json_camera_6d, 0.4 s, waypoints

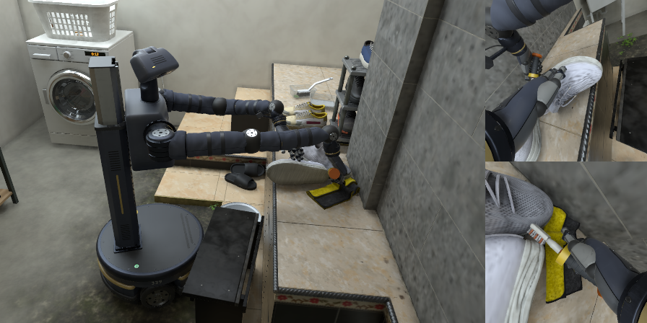R 359 89 1501, -39 83 40, 92 39 10, 0, tips 64 98 77, 21 44 88, 5 39 83, -11 37 78, -29 43 69. L 173 -24 1610, -11 93 35, -53 -35 77, 29, tips 55 -104 75, 27 -143 97, 5 -153 102, -18 -145 98, -40 -123 85. Base. Camera 1564, 6 -85 -53
{"right": {"position": [0.359, 0.089, 1.501], "rotation": [0.074, -0.404, 0.912, 0.916, 0.388, 0.098], "gripper": 0.000, "thumb": [0.064, 0.098, 0.077], "index": [0.021, 0.044, 0.088], "middle": [0.005, 0.039, 0.083], "ring": [-0.011, 0.037, 0.078], "little": [-0.029, 0.043, 0.069]}, "left": {"position": [0.173, -0.024, 1.610], "rotation": [-0.842, 0.105, -0.530, -0.530, -0.353, 0.771], "gripper": 0.029, "thumb": [0.055, -0.104, 0.075], "index": [0.027, -0.143, 0.097], "middle": [0.005, -0.153, 0.102], "ring": [-0.018, -0.145, 0.098], "little": [-0.040, -0.123, 0.085]}, "base": [0.000, 0.000, 0.000]}

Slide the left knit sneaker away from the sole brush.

{"right": {"position": [0.360, 0.092, 1.503], "rotation": [0.055, -0.382, 0.923, 0.917, 0.385, 0.104], "gripper": 0.000, "thumb": [0.064, 0.095, 0.080], "index": [0.021, 0.042, 0.082], "middle": [0.005, 0.039, 0.076], "ring": [-0.011, 0.038, 0.072], "little": [-0.029, 0.043, 0.067]}, "left": {"position": [0.173, -0.015, 1.616], "rotation": [-0.835, 0.106, -0.540, -0.533, -0.403, 0.744], "gripper": 0.014, "thumb": [0.056, -0.104, 0.075], "index": [0.026, -0.141, 0.100], "middle": [0.000, -0.146, 0.109], "ring": [-0.018, -0.145, 0.098], "little": [-0.040, -0.123, 0.085]}, "base": [0.000, 0.000, 0.000]}
